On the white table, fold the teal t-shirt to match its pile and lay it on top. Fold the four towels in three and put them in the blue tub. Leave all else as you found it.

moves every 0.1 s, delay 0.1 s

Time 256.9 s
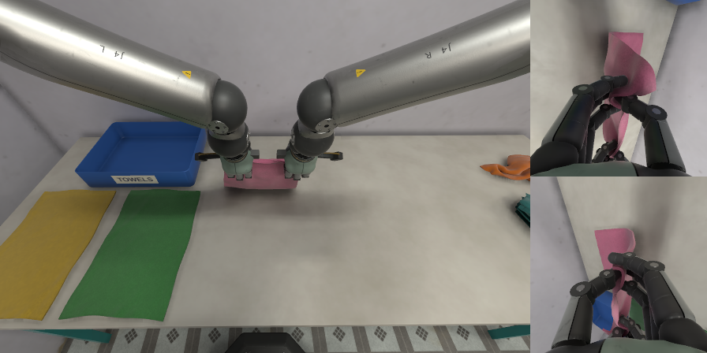C548 R525613363500586552500552414000t500498642i523495641m500513648r477499642e584508311 L487613362500586552500448586000t500502642i523503642m500485649r477500643e428508312 E500548

R500522477496501500500 L500522477497500500500e504510506
R500521477496500500500r500497499 L500521477496500500500
R500521477497500500500 L500520477496500500500
R500520477497500500500 L500520477497500500500
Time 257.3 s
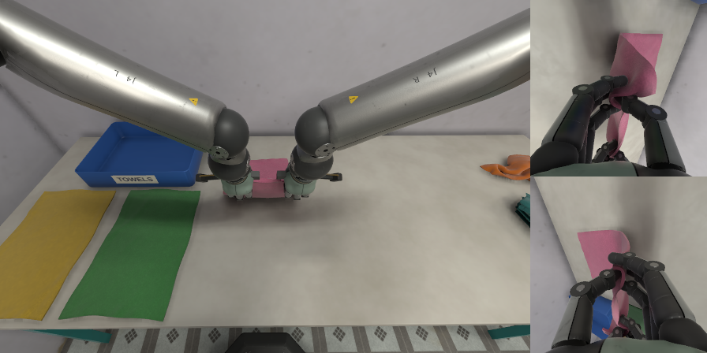C548 R525623353500588547500547412000t500498642i523495641m500513648r477499642e582513314 L487622353500588547500453588000t500502642i523503642m500485649r477500643e430512315 E500548

R500520477496500500500 L499521477497499500500
R501519478496500500500 L500519479496499500500
R501519479496500500500 L500519479496500500500
R501519479496500500500 L500519479496500500500
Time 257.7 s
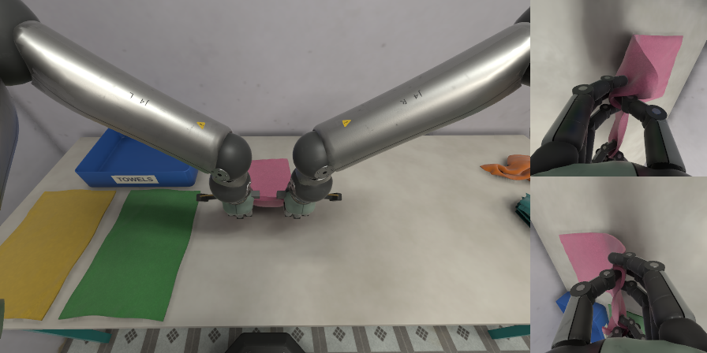C548 R525632344500591542500542409000t500498642i523495641m500513648r477499642e580518316 L487632343500591542500458591000t500501642i523503642m500485649r477500643e432517318 E500548

R500519479496500500500e493511506 L500519479496500500500e505511506
R500519480497500500500 L499518480496500500500e505511505
R500517481497500500500 L499518481497500500500e504513506
R500517481496500500500 L500517481497500500500e504514506
